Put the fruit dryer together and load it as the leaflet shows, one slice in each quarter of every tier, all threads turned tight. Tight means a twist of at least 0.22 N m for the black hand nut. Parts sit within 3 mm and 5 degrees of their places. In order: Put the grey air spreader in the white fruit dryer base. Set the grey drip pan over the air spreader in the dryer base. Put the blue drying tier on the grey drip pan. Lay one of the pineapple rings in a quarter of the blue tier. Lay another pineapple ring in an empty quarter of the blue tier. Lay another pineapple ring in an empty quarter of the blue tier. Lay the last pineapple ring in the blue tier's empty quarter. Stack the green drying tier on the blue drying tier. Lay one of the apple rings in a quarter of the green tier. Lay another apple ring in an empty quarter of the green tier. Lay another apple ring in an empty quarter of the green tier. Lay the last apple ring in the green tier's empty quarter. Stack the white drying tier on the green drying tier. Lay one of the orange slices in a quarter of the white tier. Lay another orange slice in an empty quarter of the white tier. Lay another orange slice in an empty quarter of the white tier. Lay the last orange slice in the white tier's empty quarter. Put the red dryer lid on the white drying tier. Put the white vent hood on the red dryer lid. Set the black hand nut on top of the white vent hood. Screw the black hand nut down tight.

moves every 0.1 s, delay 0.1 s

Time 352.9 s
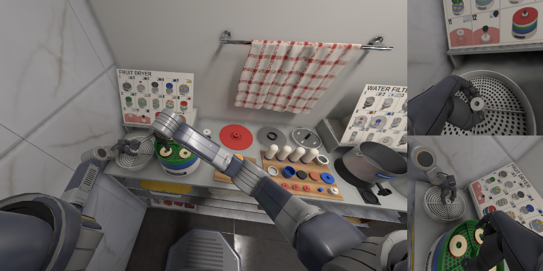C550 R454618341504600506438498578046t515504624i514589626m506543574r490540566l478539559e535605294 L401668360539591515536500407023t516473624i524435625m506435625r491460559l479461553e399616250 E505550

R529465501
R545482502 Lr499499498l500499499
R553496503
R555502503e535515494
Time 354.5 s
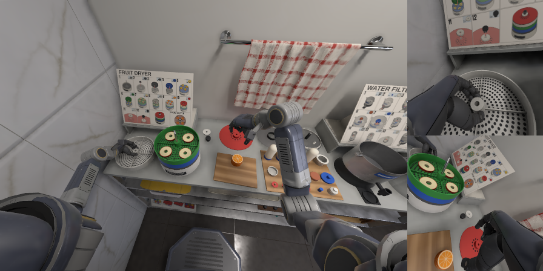C550 R539617346504600506438498578046t515504624i515589626m506543574r490540566l478539559e573620274 L400668360539591515536500407023t516473624i524435625m506435625r490457555l478458551e398616250 E505550

R554510503
R553510502
R553509502e517496492
R553509502
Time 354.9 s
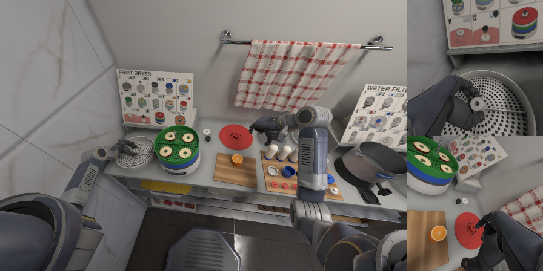C550 R563621347504600506437498578046t515504624i515589626m506543574r490540566l478539559e578621269 L400668360539591515536500407023t516473624i524435625m506435625r490457555l478458551e398616250 E505550

R552509502
R548508502
R538506502
R526504501
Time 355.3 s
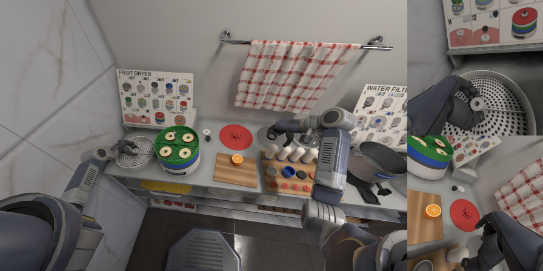C550 R584625349504600506437498578046t515504624i515589626m506543574r490540566l478539559e585619267 L400668360539591515536500407023t516473624i524435625m506435625r490457555l478458551e398616250 E505550

R513502500
hold
hold
hold
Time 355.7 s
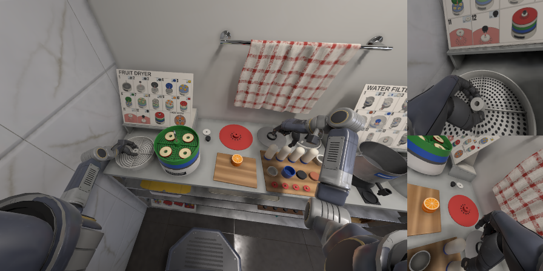C550 R589626349504600506437498578046t515504624i515589626m506543574r490540566l478539559e587617267 L400668360539591515536500407023t516473624i524435625m506435625r490457555l478458551e398616250 E505550

hold
hold
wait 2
L500488499
L500475499e491493498
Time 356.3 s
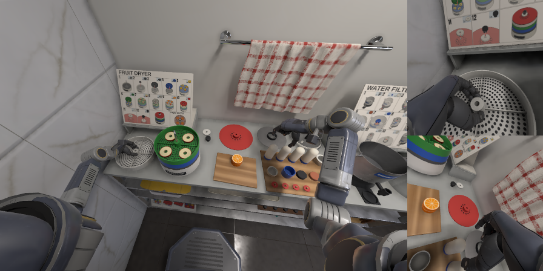C550 R589626349504600506438498578046t515504624i515589626m506543574r490540566l478539559e587617267 L400667360539591515536500407023t516473624i524435625m506435625r490457555l478458551e398616250 E505550

R500499498 L500463499e487489499
L500454498e486487500
L500448498t501487497e485485502
R500500499 L500447499t501486496i499505499m499507498e484482505
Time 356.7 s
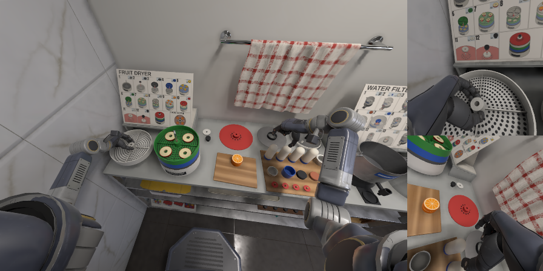C550 R589626349504600506438498578046t515504624i515589626m506543574r490540566l478539559e587617267 L400650360539591515536500407023t516473624i524435625m506435625r490457555l478458551e394612249 E505550

L501447500t501485496i499506499e483480507
L502447499t501486496e484479508
L505448498m500508497e485478509
L510449498e486478510
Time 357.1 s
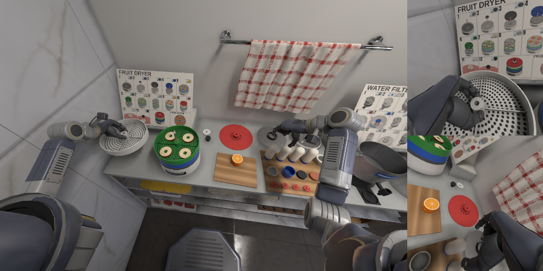C550 R589626349504600506438498578046t515504624i515589626m506543574r490540566l478539559e587617267 L401627360539591515536500407023t516472624i524435626m506434626r490457555l478458551e387604251 E505550

L519452497e488480512
L527457495e490481513
L536465494e493484514
L544473493e497488517
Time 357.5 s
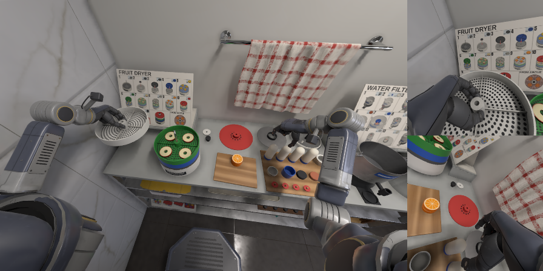C550 R589626349504600506438498578046t515504624i515589626m506543574r490540566l478539559e587617267 L410607359539591515536500407022t516472624i524435626m506434626r490457555l478458551e381595256 E505550

L548483492e500493519
L550490492e502496521
L551495492e505497524
L551498492e507497526
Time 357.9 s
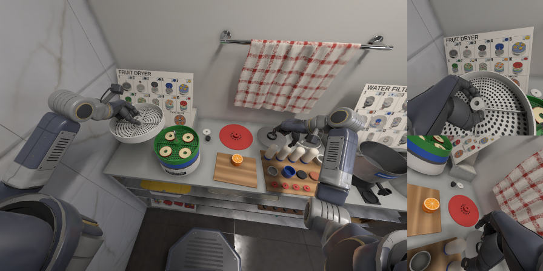C550 R589626349504600506438498578046t515504624i515589626m506543574r490540566l478539559e587617267 L431600356539591515536500407022t516472624i524435626m506434626r490457555l478458551e381591264 E505550

L552499492500501500500e508497529
L551499492e512496533
L548499492e515496534
L544500493500501499500e516497532
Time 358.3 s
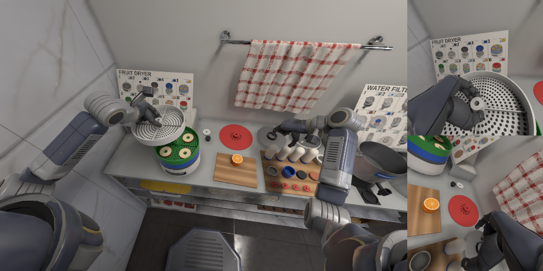C550 R589626349504600506438498578046t515504624i515589626m506543574r490540566l478539559e587617267 L456601352539591515536500407022t516472624i524435626m506434626r490457555l478458551e387590280 E505550

L530505495e512500520
L516509496
L506506497
hold
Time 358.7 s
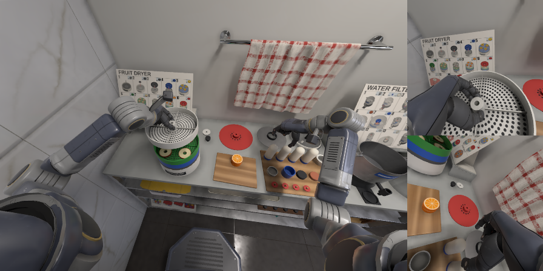C550 R589626349504600506438498578046t515504624i515589626m506543574r490540566l478539559e587617267 L465603351540591515535500406022t516472624i524435626m506434626r490457555l478458551e390590285 E505550

L499500499
hold
hold
hold
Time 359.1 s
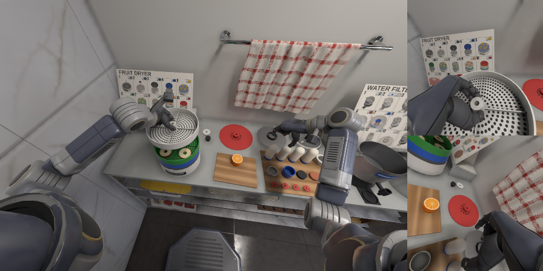C550 R589626349504600506438498578046t515504624i515589626m506543574r490540566l478539559e587617267 L465604351540590515535500406022t516472624i524435626m506434626r490457555l478458551e390590285 E505550

L499499499
hold
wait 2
L499505499501500501500
L499511499502499502500
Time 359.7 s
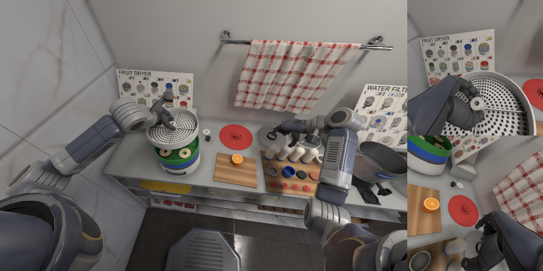C550 R589626349504600506438498578046t515504624i515589626m506543574r490540566l478539559e587617267 L465604351540590515535500406022t516472624i524435626m506434626r490457555l478458551e390591285 E505550

L500513498
L500514498
L500517499
L500522499e501510490
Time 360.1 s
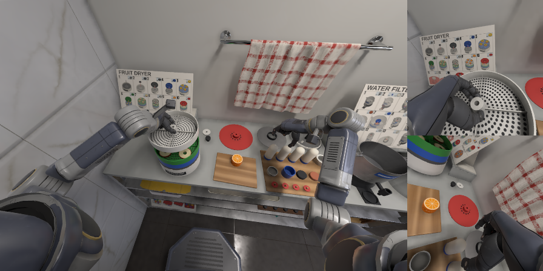C550 R589626349504600506438498578046t515504624i515589626m506543574r490540566l478539559e587617267 L465610351538591517536502407022t516472624i524435626m506434626r490457555l478458551e391594282 E505550

L500527499e501512488
L499529499e502514486
L499523499e502511489
L500515498
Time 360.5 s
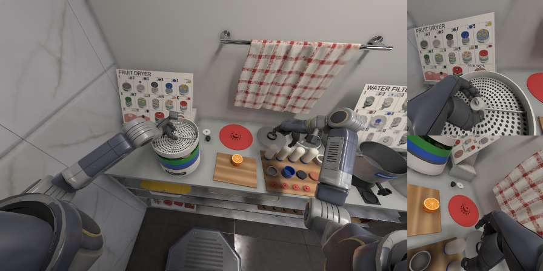C550 R589626349504600506438498578046t515504624i515589626m506543574r490540566l478539559e587617267 L465623351538591516536502407023t516472624i524435626m506435626r490457555l478458551e391601276 E505550

L500507498
Lt500487497i499507498
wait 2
L500500499t500493498i499503499m500504499
Lt500499500i500499500m500500501
Lt500501500i500498500m500498500
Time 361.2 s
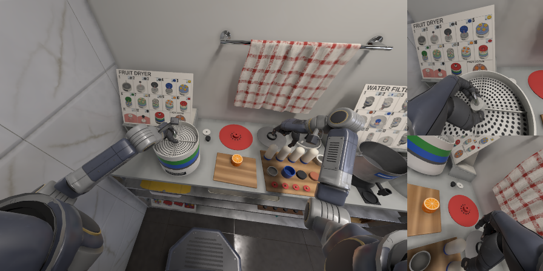C550 R589626349504600506438498578046t515504624i515589626m506543574r490540566l478539559e587617267 L465626351538591517536502407024t516473624i524435626m506434626r490457555l478458551e392602275 E505550

Lt500502500i500497500m500497500
Lt500504500i500496500m500496499
Lt500508500i500491500m500492500r500501502l500501501
Lt500508500i500492500m500492500r500504504l501502505
Lt500505500r500501505l500501504
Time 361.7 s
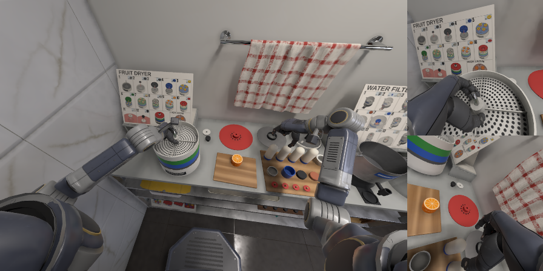C550 R589626349504600506438498578046t515504624i515589626m506543574r490540566l478539559e587617267 L465626351538591517536502407037t515479624i524427626m506427626r490458557l478459551e392602275 E505550

Lm500498499r500501503l501502504
Lr500499505l500501504
L498494498l501501504
L494485496
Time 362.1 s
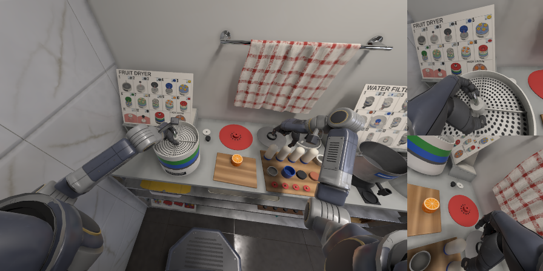C550 R589626349504600506438498578046t515504624i515589626m506543574r490540566l478539559e587617267 L465626351538591516536502407044t515483624i524424626m506424625r490459562l478461557e392602275 E505550

L489474494500502501500t500508500i500492500m500492500r500500502
L485463492499505503500t500512500i500487500m500487500l500500501e485476504
L486463491498508505500m500489500r500501501e483470506
L491472491497512507500r500501501e487471507
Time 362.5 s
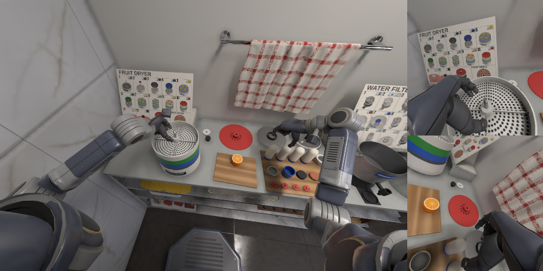C550 R589626349504600506438498578046t515504624i515589626m506543574r490540566l478539559e587617267 L460613348536592514531502405062t515491624i524414626m506414625r490459565l479461559e388596275 E505550

L500481491497514508500e492476510
L509487490498515508500e497479513
L519492489499516508500
L530496488499516507500
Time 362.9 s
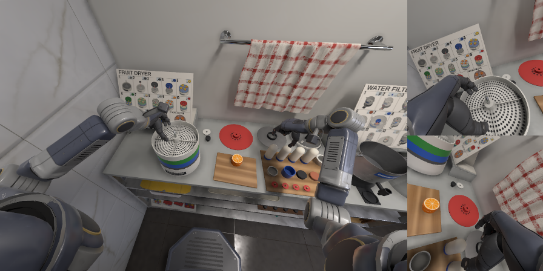C550 R589626349504600506438498578046t515504624i515589626m506543574r490540566l478539559e587617267 L461605344527596504510501400068t515495624i524411626m506411625r490460566l479461560e384585279 E505550

L539500487500516507500
L545503486501517506500e521489534
L548506486501517506500e527490536
L549509488501516506500e531493536
